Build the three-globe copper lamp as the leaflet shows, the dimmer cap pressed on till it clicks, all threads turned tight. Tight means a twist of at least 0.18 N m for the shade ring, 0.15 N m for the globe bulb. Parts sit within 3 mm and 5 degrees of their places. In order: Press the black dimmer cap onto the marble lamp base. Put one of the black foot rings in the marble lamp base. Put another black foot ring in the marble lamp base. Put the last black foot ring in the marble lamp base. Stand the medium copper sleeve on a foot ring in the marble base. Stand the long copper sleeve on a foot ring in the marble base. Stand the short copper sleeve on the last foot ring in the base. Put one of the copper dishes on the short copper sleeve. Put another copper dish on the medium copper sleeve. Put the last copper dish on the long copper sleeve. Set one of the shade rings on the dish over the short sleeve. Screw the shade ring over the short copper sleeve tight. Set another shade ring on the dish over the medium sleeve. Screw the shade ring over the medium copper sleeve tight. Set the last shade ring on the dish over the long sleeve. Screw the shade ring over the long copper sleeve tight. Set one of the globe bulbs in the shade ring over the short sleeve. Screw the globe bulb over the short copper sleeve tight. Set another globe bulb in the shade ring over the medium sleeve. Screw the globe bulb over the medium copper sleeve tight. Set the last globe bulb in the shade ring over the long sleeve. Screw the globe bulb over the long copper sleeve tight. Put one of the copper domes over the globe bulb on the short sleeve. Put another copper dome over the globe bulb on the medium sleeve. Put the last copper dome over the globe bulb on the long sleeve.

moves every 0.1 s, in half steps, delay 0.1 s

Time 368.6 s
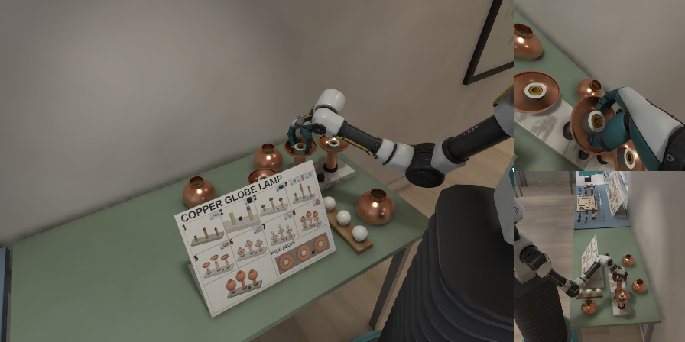C539 R531664484501600500433501575047t515515624i523578625m507578625r490541565l479540558e609642424

R500496496497380501500
R501496498497386501500
R501494498497390501500
R500494500497394501500
R500494500497394501500
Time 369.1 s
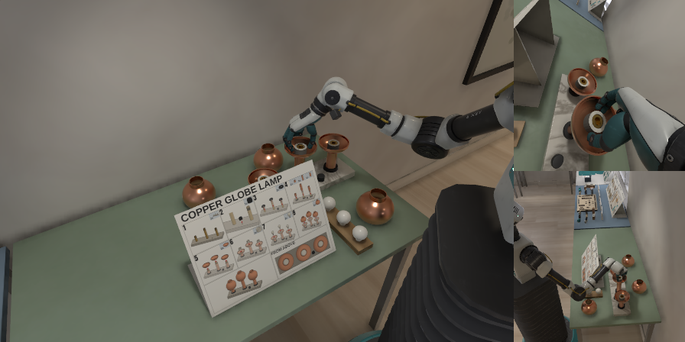C539 R531664484501600502401502486047t515515624i523578625m507578625r490541566l478540560e618632442

R501494498496398500500t500505500i500495500m500495500
R499494497497412501500
R500496496497432501500i500496500m500495500
R502498496500460500500t500499500i500496500m500495500
R503498495500488500500i500496500m500495500
